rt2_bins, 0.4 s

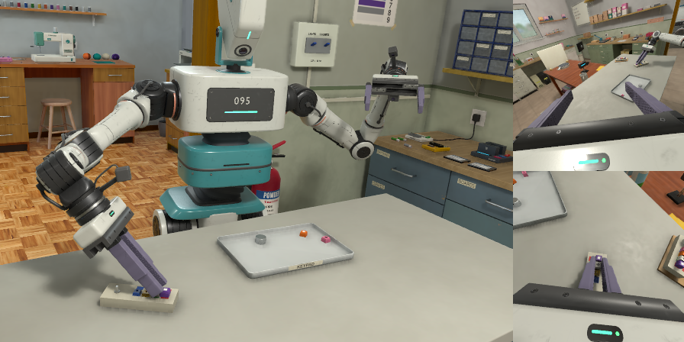R 634 -353 43, 30 57 -77, 89 -46 0, 15. L 356 362 308, 76 -58 -30, -62 -78 -7, 128. Base. Camera 1401 -536 518, -86 41 -30, 41 91 7

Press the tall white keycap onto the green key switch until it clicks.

0 127 128 125 127 130 128 255 128 128 128 128 128 128 0 128 128 128
